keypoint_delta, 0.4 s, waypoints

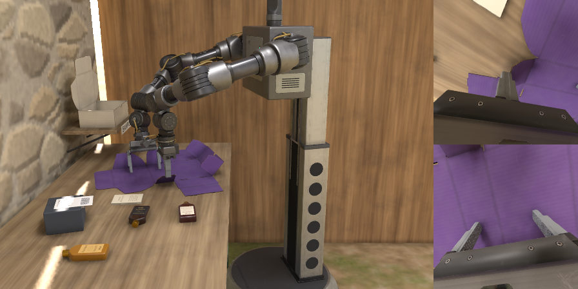R -318 600 1710, 10 94 -32, -95 0 -30, 110. L -198 558 1518, 1 100 -2, -30 2 95, 0. Base. Camera 617, -1 28 96, 100 2 0

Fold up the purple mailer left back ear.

R501511500499500500499500500 L480500547500499506500501506 B500500499
